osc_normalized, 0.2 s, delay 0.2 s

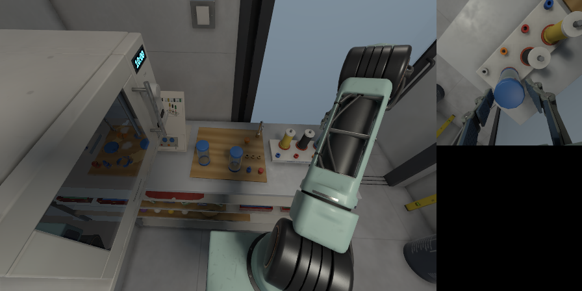R 569 -345 167, -1 0 -100, 50 87 0, 68. Base. Camera -5 139 760, 61 3 -79, 5 -100 0

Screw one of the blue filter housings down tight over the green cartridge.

[0.001, -0.004, 0.000, 0.000, -0.005, 0.631, 0.01, 0.000, 0.000, 0.000]
